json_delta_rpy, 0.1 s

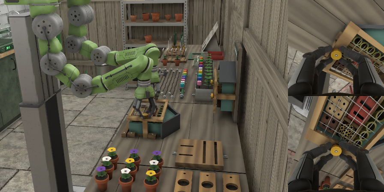R 495 -119 128, 0 0 -100, 84 54 0, 17, tips 19 -17 146, 18 16 147, -18 17 147, -18 -17 146. L 491 121 130, 0 0 -100, 53 -85 0, 17, tips 18 16 147, 18 -17 146, -18 -16 146, -18 17 146. Base. Camera 788 -1544 771, -19 92 -35, 98 19 -3

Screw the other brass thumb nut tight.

{"right": {"position": {"x": 0.1, "y": 0.0, "z": 0.4}, "rotation": {"roll": 0.1, "pitch": 0.0, "yaw": 12.0}}, "left": {"rotation": {"roll": 0.0, "pitch": 0.0, "yaw": 11.7}}}
